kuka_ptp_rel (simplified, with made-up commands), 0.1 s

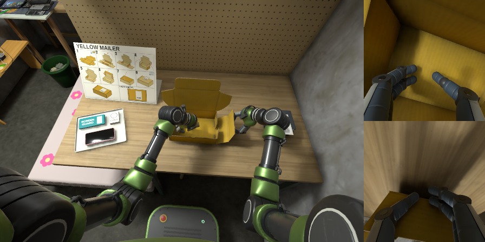R joints 15 5 98 42 -71 152, 547 -219 55, 2 39 -92, -94 -30 -14, 18, tips 0 -19 146, 12 16 147, -12 16 147. L joints -20 7 94 31 -69 116, 539 10 22, 21 1 -98, 22 -97 4, 29, tips 0 24 146, 12 -23 147, -12 -21 146. Torso joints 639. Base. Camera 95 3 830, 52 4 -85, 7 -100 0

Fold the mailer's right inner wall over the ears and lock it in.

R: PTP_REL {A1 -2.71, A2 0.34, A3 1.87, A4 -2.58, A5 -1.37, A6 0.22}
R: GRIP(19.7)
L: GRIP(34.8)
